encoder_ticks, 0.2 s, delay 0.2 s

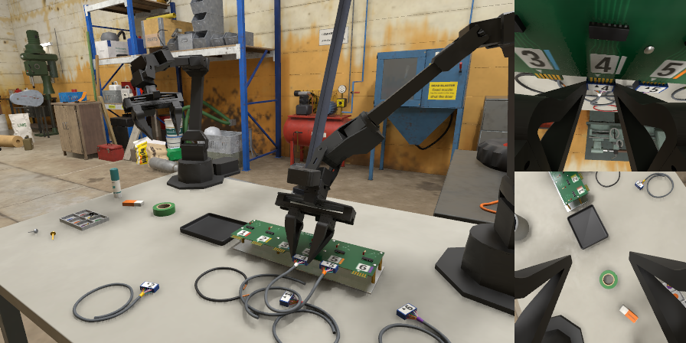R joints 29 -17 112 26 69 127, 306 -239 233, 6 50 -86, 97 -22 -5, 66. L joints 69 8 125 -50 51 114, 298 194 49, 59 11 -80, -20 98 -1, 30. Camera 727 508 357, -69 -67 -27, -70 72 -3
2379,1851,3320,2342,2828,3488,66,2828,2140,3470,1484,2630,3342,30

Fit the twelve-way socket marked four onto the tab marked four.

2379,1851,3320,2342,2828,3488,66,2836,2138,3473,1486,2631,3343,20
